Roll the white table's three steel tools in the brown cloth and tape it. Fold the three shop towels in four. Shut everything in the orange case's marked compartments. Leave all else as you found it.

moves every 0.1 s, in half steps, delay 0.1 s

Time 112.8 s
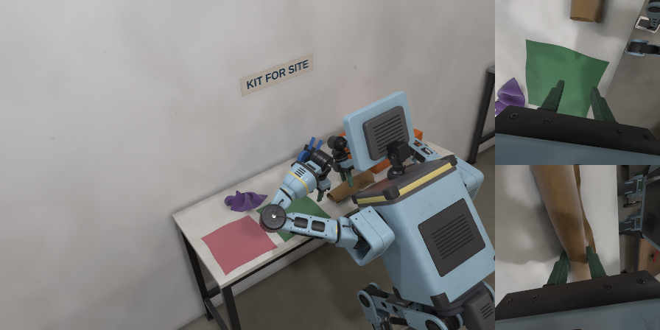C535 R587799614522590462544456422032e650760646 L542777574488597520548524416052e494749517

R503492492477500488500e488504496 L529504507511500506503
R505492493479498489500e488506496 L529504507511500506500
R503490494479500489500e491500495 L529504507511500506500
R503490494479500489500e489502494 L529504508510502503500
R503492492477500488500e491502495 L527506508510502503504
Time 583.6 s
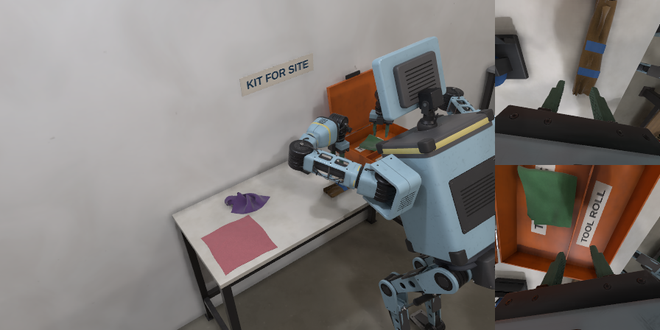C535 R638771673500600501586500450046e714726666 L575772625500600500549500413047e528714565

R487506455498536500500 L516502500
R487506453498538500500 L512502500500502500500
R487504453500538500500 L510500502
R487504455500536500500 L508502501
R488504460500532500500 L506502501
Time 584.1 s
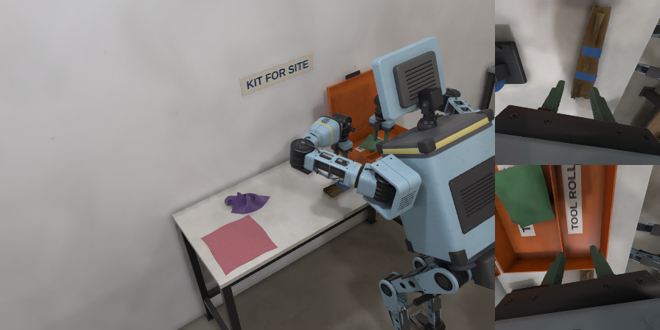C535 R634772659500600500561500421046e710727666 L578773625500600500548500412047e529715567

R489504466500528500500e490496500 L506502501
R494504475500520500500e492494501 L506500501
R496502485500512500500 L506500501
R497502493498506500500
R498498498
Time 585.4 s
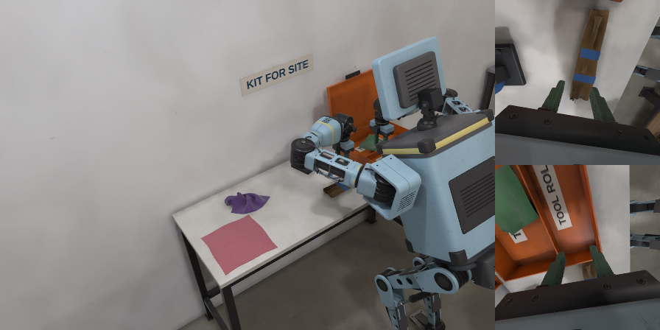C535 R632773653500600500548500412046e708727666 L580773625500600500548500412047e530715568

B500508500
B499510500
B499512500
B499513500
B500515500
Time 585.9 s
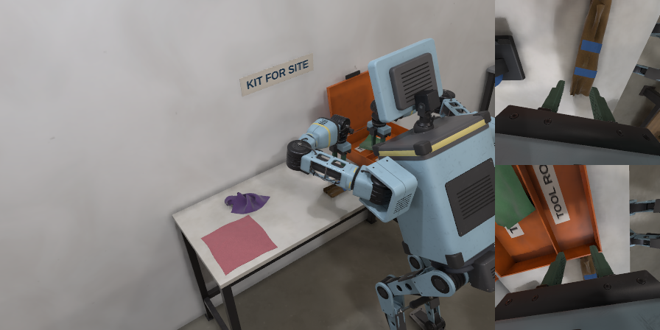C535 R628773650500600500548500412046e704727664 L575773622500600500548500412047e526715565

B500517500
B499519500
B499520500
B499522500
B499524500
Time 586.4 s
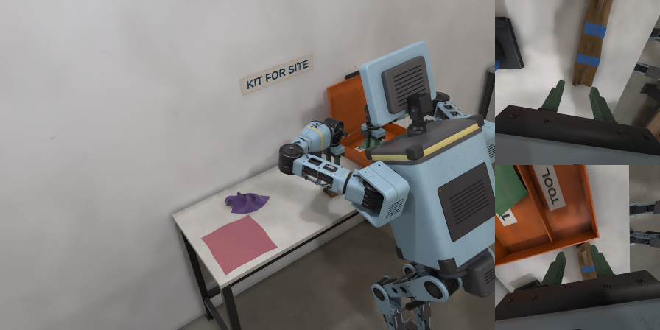C535 R620773645500600500548500412046e696727659 L567773617500600500548500412047e518715561

B499526500
B499527500
B499528499
B499530499
B499531500
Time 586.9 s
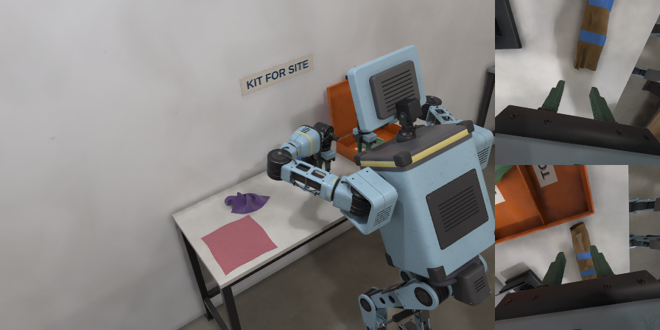C535 R608773637500600500547500412046e684727651 L555773610500600500548500412047e506715553

B499532500
B499534500
B499535500
B498536500
B498537500
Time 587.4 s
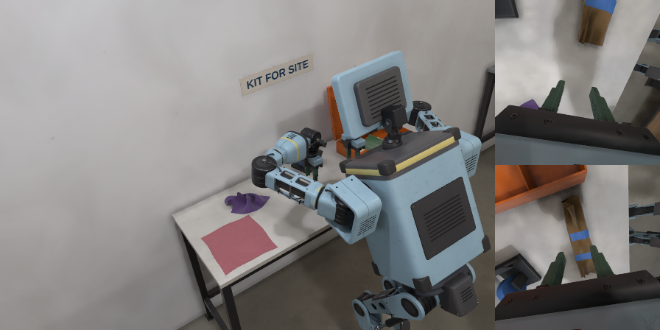C535 R590773627500600500547500412046e666727640 L537773599500600500548500412047e487715542

B499538500
B499538500
B499539499
B498540499
B498540500
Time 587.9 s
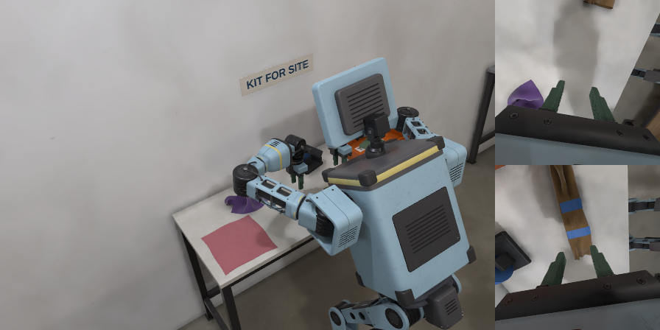C535 R573773616500600500547500412046e648727629 L520773588500600500548500412047e470715531

B498541500
B499541500
B499541500
B498541500
B498541500
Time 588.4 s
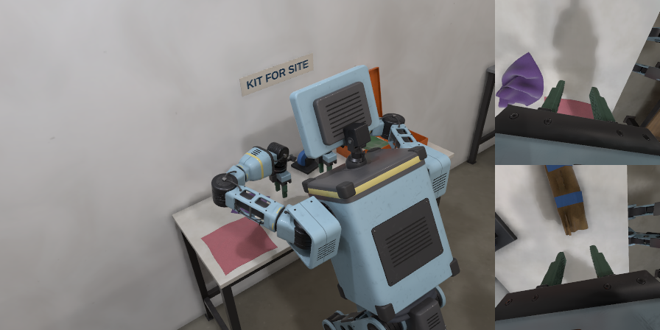C535 R556773606500600500547500412046e633727620 L503773578500600500548500412047e455715522

B499541500
B499541500
B498541499
B498541499
B499540500
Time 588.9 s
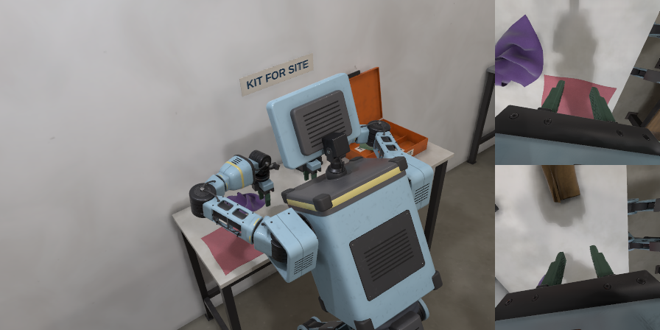C535 R535773593500600500547500412046e611727605 L482773565500600500548500412047e432715508

B499539500
B498539500
B498538500
B499537500
B499536500
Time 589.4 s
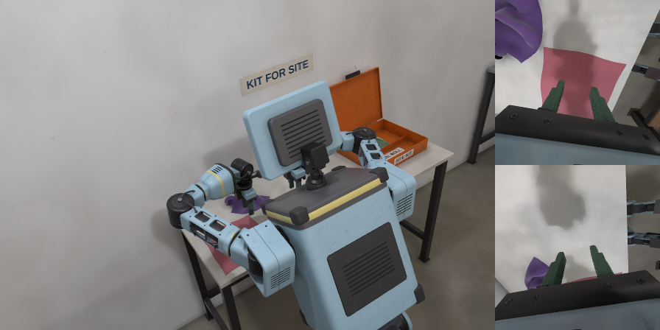C535 R519773583500600500547500412046e596727597 L466773555500600500548500412047e418715499

B499535500
B499534500
B498534499
L500500500 B498532499
B499531500
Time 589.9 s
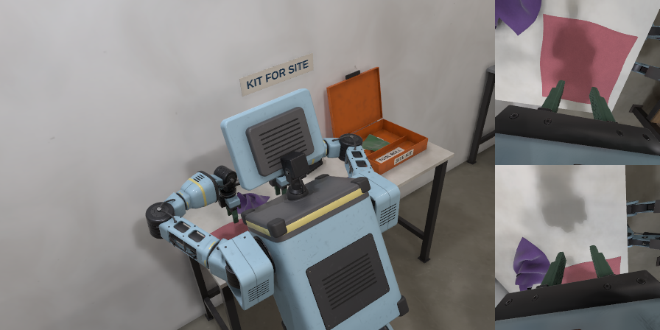C535 R502773572500600500547500412046e578727585 L449773545500600500548500412047e399715488

B499530500
B499529500
B499527500
B499525500
B499523500
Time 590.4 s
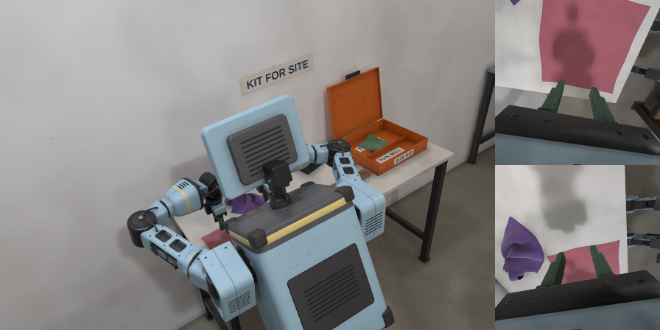C535 R490773565500600500547500412046e567727578 L437773537500600500548500412047e388715481

B499521500
B499520500
B500518500
B500516500
B499515500
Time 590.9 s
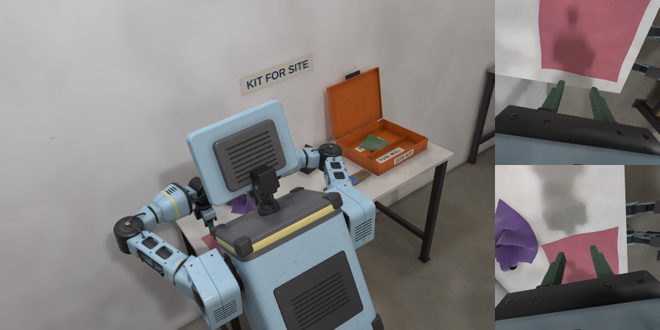C535 R481773559500600500547500412046e557727572 L428773532500600500548500412047e378715475

B499513500
B500511500
B500509500
B500507500
B500505500
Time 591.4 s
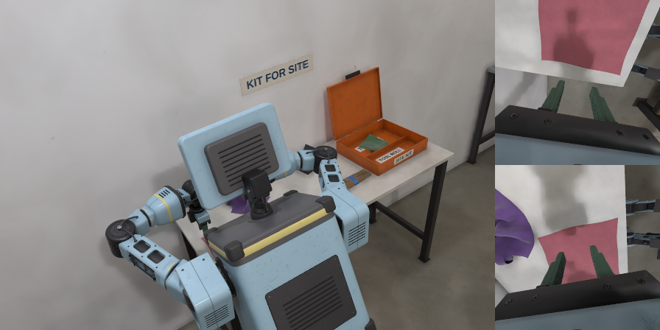C535 R475773556500600500547500412046e551727569 L422773529500600500548500412047e372715472

B500503500
hold
hold
hold
R502530502500498500500 L510530500
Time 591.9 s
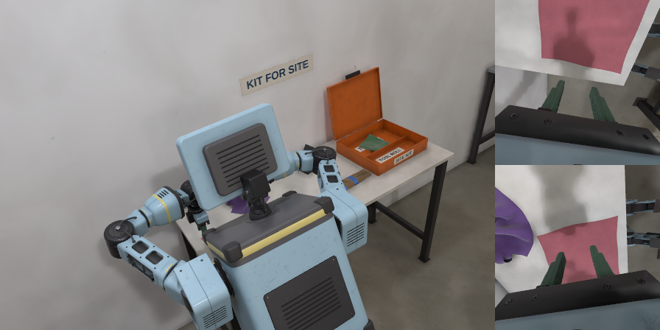C535 R475773556500600500547500412046e550727568 L422773528500600500548500412047e371715471

R505560505 L518562501500498500500
R507572507500498500500 L522576501500496500500
R505570509500496500500 L522572503
R507572507500496500500 L522572501502498500500
R505568505 L520570501
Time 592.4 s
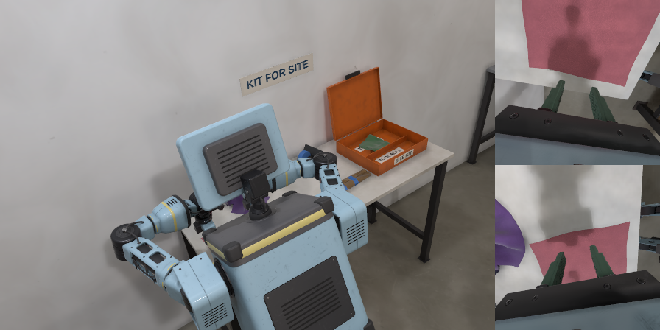C535 R476789557500600500549500413046e552734568 L426789529500600500549500413047e373722475

R503552505500498500500 L512554500500498500500
R502536502 L504536501
R500528500 L500528500e502508502
R500526498 L500526500
R500520500 L500520500
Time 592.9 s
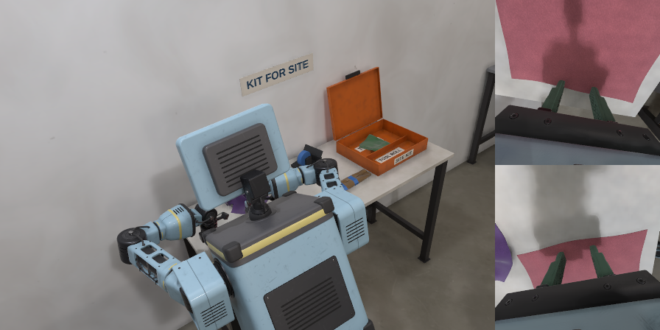C535 R477801558501600500551499414046e553740567 L429802528500600500550500414047e375729477

R500514500 L500516500
R500508500
hold
L500500500
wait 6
R502502500 L500502500
R502504500 L500504500
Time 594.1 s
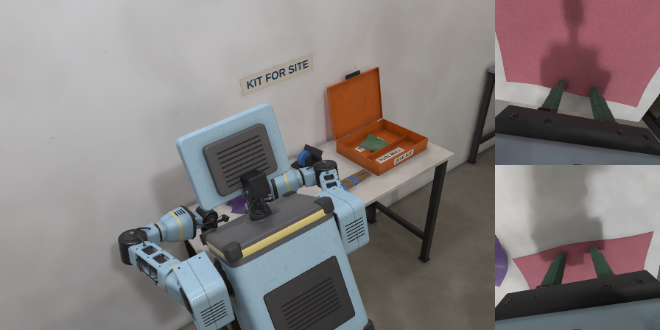C535 R477804558500600500551500414046e553742567 L429804528500600500550500414047e375731478

R500506500 L500506500
R500506500 L500508500500500500497
R500508500 L500508500500500500496
hold
R500506500 L500506502500500500503
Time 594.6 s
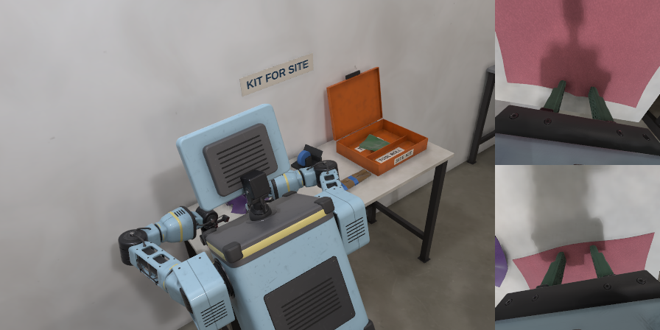C535 R477804558500600500551500414046e553742567 L429804528500600500550500414043e375731478

hold
R500506500500500500495 L500506500502500500494
hold
R500506500498500500500 L498506500500500500500
L498506502
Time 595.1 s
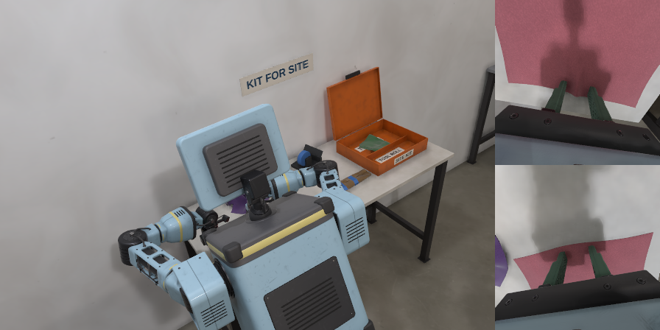C535 R477804558500600501551501414041e553742567 L429804528500600500550500414040e375731477

R500506500498500500495 L498506502500500500496
hold
hold
hold
R500506500500500500495 L498506500500500502495
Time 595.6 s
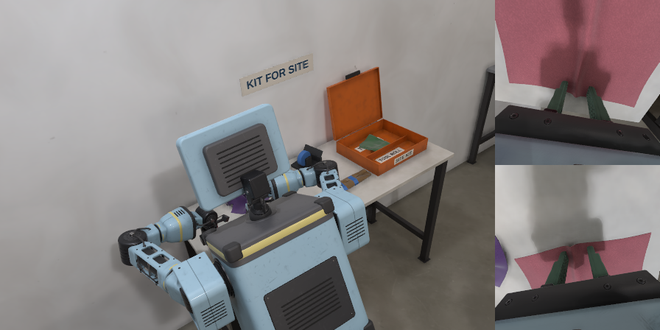C535 R477804558500600500551500414036e553742567 L429804529500600500550500414036e375731477

hold
hold
hold
R502508500498500500495 L498508500500500500495
hold
R500506500 L498506500
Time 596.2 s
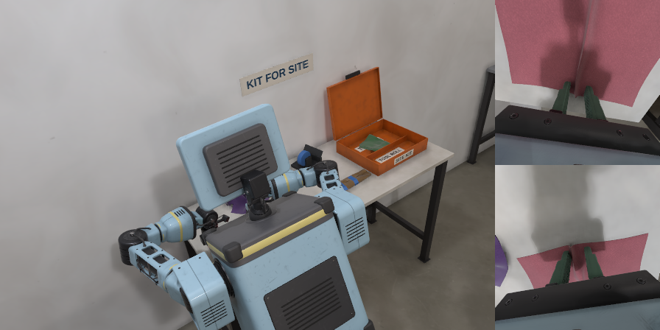C535 R477804558500600500551500414026e553742567 L429804528500600500550500414026e375731478

hold
R502506500500500500495 L498506500500500500495
hold
hold
hold
R500506498498500498496 L500508500500500502495
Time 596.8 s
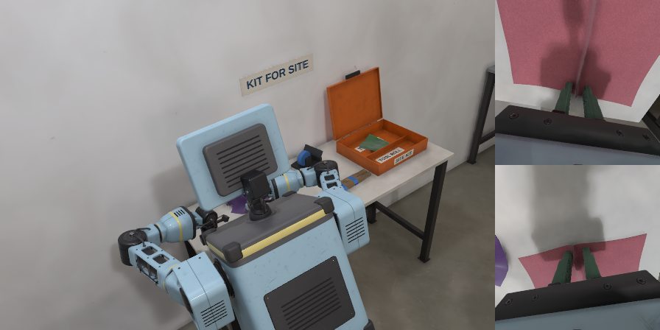C535 R477804558499600500551501414021e553743567 L429804528500600500550500414021e375731477

hold
R500508500 L498506500500500500500
hold
R500506500500500500495 L500506502500500500495
hold
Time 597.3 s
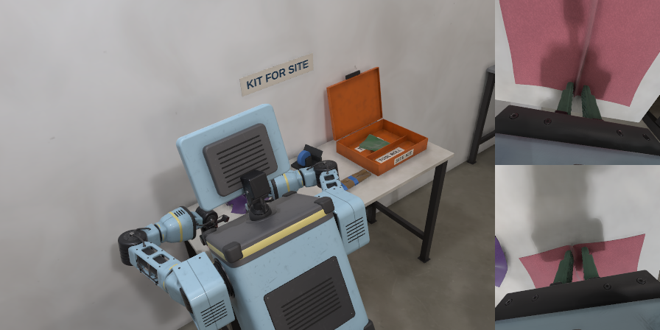C535 R477804558500600500551500414013e553743567 L429804528500600500550500414012e375731477

R502506500 L500508500
hold
R500506500498500500494 L498506500500500500494
R502506500498500500494 L498506500500500500494
R502506500500500500495
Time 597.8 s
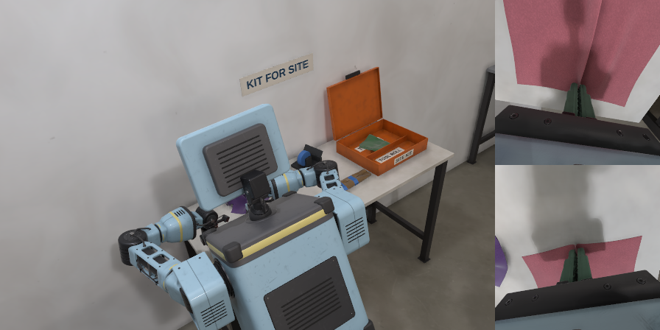C535 R477804558500600500551500414004e553743567 L429804529500600500550500414003e375731478

L498508500500500500495
hold
R500508500 L498506500
hold
hold
R502506500
L498508500
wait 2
R500502500 L498502500
R500496500498502498500 L498498500498500502500
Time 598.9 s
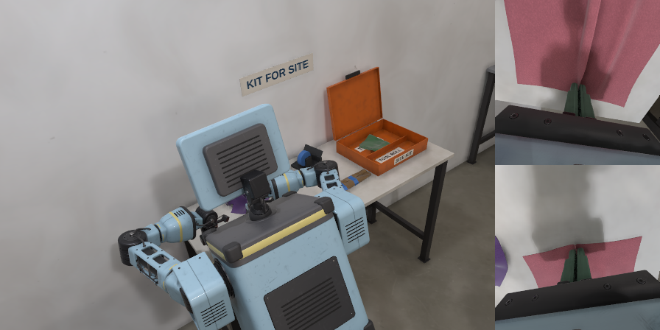C535 R477804558499600500551501414003e553743567 L429804529500600501550500414002e375731477

R500488500 L498488500
R500478502 L500478500
R500466502 L498466502
R499456504 L497456504
R499448508 L497446506
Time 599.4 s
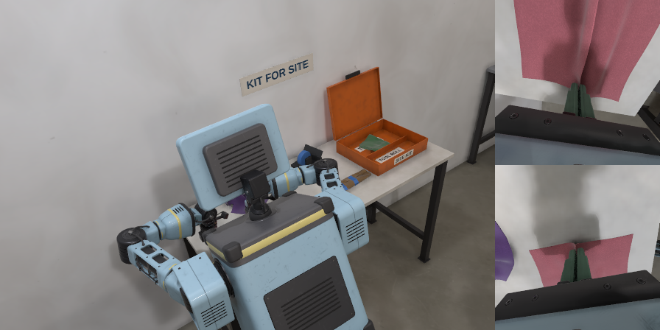C535 R477798558500600500550500413003e553741567 L428799529500600500550500414002e375729477

R497444510 L495444507
R494438511500500498500 L492440511
R492438515 L490438515
R489442519 L489440519
R486446522 L489446521e509466505
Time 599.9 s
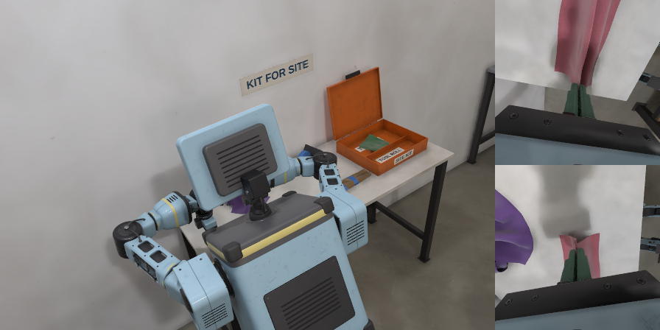C535 R475781562501600500550499413003e551732568 L426781533500600500550500414002e375720477

R486452526 L486454524
R486460528 L484460526
R486472524 L484472524
R486476522 L486476522
R491486517 L490484515
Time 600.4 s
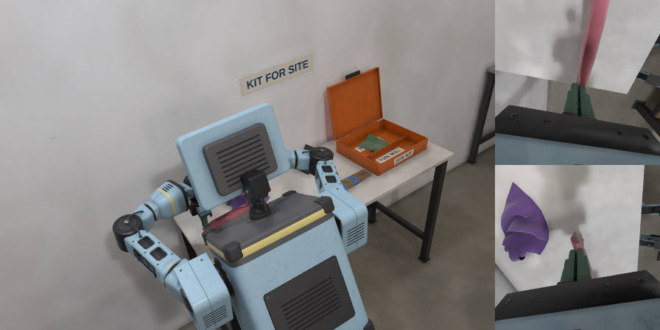C535 R471771568501600499550499413003e547727568 L423772538500600500550500414002e377715478

R496490512 L495490509
R499496506 L497496504
hold
hold
hold
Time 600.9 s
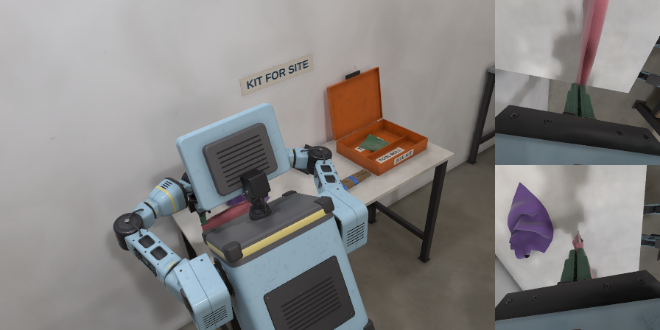C535 R470769570501600500550499413003e546726568 L422770540500600500550500414002e377714478

hold
hold
hold
hold
hold
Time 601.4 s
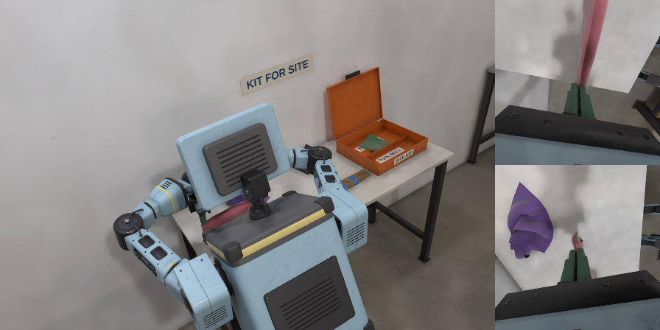C535 R470769570501600500550499413003e546726568 L422770540500600500550500414002e377714478

hold
hold
hold
hold
hold
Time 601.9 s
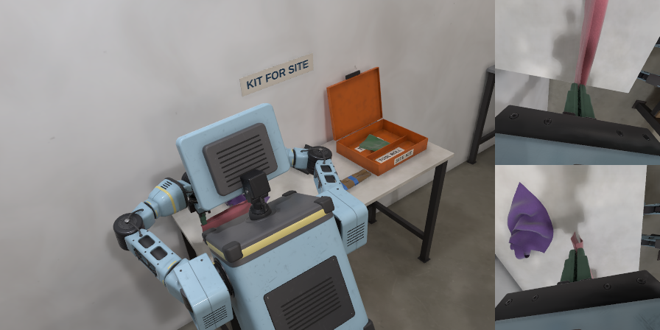C535 R470770570501600500550499413003e546726568 L422770540500600500550500414002e377714478

hold
hold
hold
hold
hold
hold
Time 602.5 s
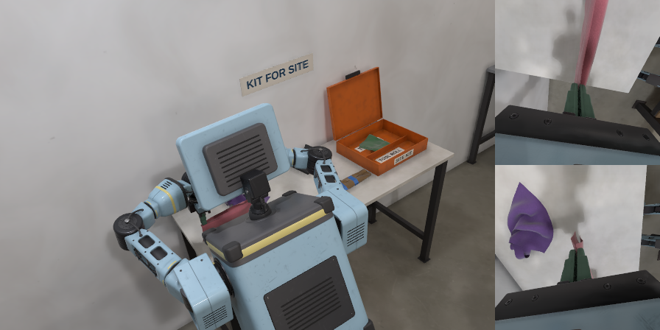C535 R470770570501600500550499413003e546726568 L422770540500600500550500414002e377714478

hold
hold
L500502500
R500508500502500500500 L500508502500500502500
R500516500504500503500 L500516502504500503500
R500518498506500503500 L500518500506500503500
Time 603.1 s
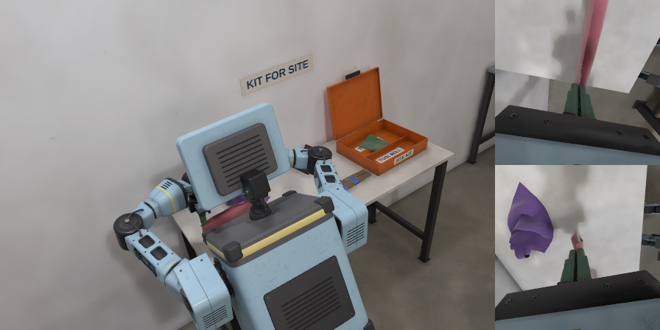C535 R470770570500600500550500413003e546726568 L422771540499600500550500414002e377714479

R503518496506500503500 L503518496506500503500
R505518493508500503500 L505518491507500505500
R508520487507500505500 L506518487509500505500
R511518481509500505500 L509518481509500505500
R514518478509500505500 L512520477509500505500
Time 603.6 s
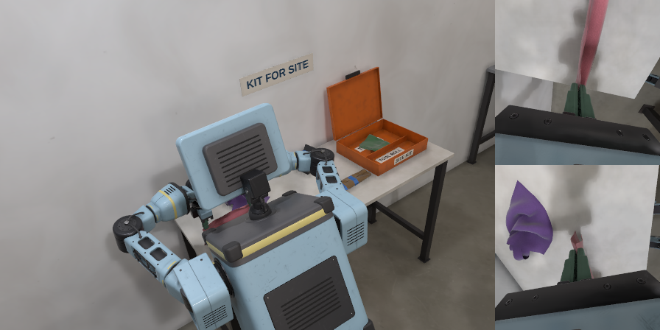C535 R471775568497600506550507414003e549729568 L423776539496600506550508414002e376716477

R514520474509500505500e522502499 L514520476509500505500
R516522472511500506500 L514520472511500506500
R519522470511500506500 L517522470511500506500
R519524469511500506500 L517524468513500506500
R519528467511500506500 L517526468513500508500e498500498
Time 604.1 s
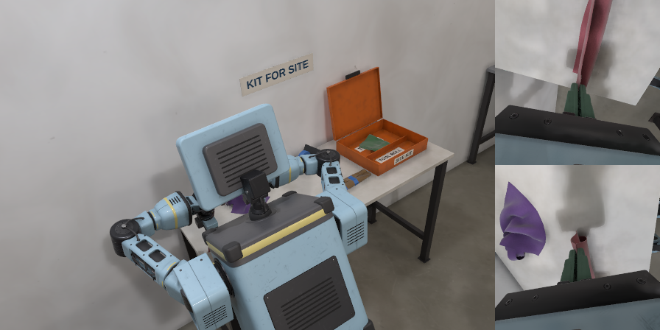C535 R475780561491598516549518415003e555731568 L427781532491598516549518415002e374718475

R519528467513500508500 L517528468513500508500
R519532469513500506500 L519530469513500506500
R519534470511500506500 L519534469511500506500
R517532470511500506500 L517532470511498508500
R516532472511500506500 L516532472511500508500
